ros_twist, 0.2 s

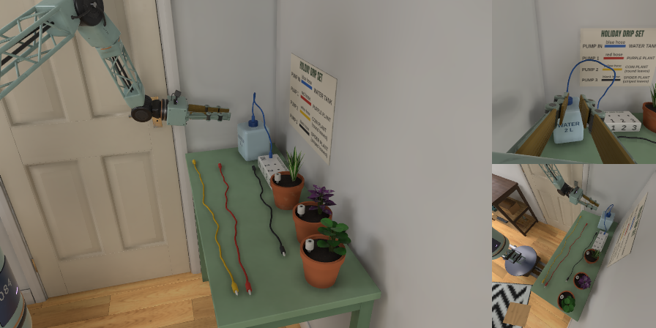R 801 726 228, 98 -1 -18, -3 -99 -14, 30. Camera 572 -754 776, 19 86 -47, 97 -22 -3

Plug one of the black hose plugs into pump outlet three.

twist: {linear: {x: -0.010, y: -0.091, z: 0.022}, angular: {x: 0.68, y: 0.73, z: -0.66}}
gripper: {position: 0.030}
